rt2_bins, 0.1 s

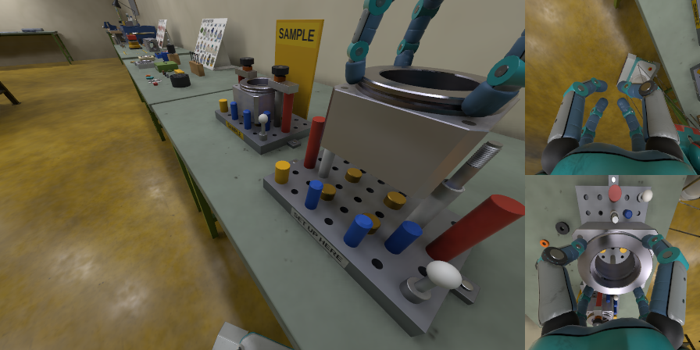R 357 -57 1000, 0 2 -100, -14 99 2, 97, tips 0 -52 123, 58 0 123, 0 58 123, -52 0 124. L 314 444 1109, 0 0 -100, 88 -47 0, 24, tips 0 19 123, 19 0 123, 0 -19 123, -19 0 124. Base. Camera 158 26 1033, 71 23 -66, 31 -95 0

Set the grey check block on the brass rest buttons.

0 128 127 127 128 128 128 89 128 128 128 128 128 128 128 128 128 128 128 128 128 128 128 128 128 128 205 128 128 128 128 128 128 128 128 128 128 128 128 128 128 128
